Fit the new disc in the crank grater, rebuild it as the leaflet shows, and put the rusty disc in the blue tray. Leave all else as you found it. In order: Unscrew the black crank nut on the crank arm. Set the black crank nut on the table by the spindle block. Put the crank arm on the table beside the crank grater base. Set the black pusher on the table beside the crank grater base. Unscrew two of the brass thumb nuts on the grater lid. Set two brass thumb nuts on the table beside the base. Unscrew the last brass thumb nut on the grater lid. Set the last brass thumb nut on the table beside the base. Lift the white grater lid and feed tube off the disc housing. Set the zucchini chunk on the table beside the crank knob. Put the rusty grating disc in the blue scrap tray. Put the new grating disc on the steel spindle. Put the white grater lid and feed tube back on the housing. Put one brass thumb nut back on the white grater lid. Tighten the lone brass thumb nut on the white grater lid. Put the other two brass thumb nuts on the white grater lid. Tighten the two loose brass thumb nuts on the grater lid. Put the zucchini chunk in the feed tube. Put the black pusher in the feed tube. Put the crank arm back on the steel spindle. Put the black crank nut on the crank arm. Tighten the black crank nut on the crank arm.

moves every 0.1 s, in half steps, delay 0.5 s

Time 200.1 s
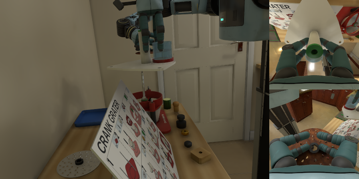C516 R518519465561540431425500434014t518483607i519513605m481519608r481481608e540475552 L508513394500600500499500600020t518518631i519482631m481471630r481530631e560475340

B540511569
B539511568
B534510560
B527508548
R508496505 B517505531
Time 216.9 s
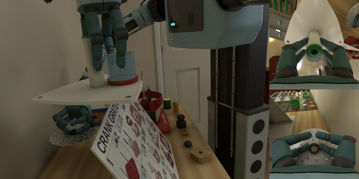C516 R438566397486541410401500515007t518488606i519511606m481519609r481481609e466502509 L484513342500600500466500594020t518518631i519482631m481471630r481530631e551475309

R504370500
R502396502
R502422502
R502454500
R502476500
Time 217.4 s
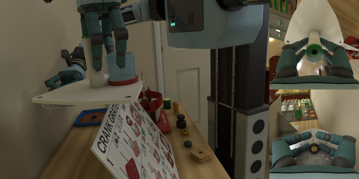C516 R439537397486540410401500515007t518488606i519511606m481519609r481481609e465482514 L484513342500600500466500594020t518518631i519482631m481471630r481530631e551475309

hold
hold
hold
hold
hold
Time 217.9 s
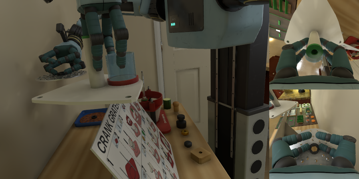C516 R439522397487540410401500515007t518488606i519511606m481519609r481481609e466467514 L484513342500600500466500594020t518518631i519482631m481471630r481530631e551475309

hold
R504498502
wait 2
B499500499
B492499494
B480498483
B464497471
B451497460
B442497453
B438497449
